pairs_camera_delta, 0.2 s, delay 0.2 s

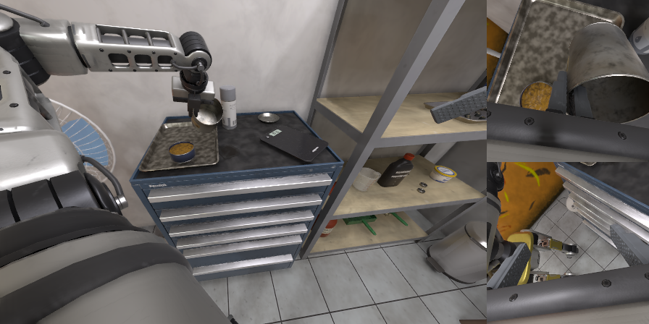R 233 -39 161, -71 36 60, 46 -41 79, 110. L -168 -165 544, -29 36 89, 94 -3 33, 6. Camera 353, 0 -77 -63

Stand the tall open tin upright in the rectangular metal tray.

R: position x=+0 y=+0 z=+0 | L: position x=-27 y=-14 z=+4 rotation rx=-14.7 ry=+2.6 rz=-9.0 grip=-6
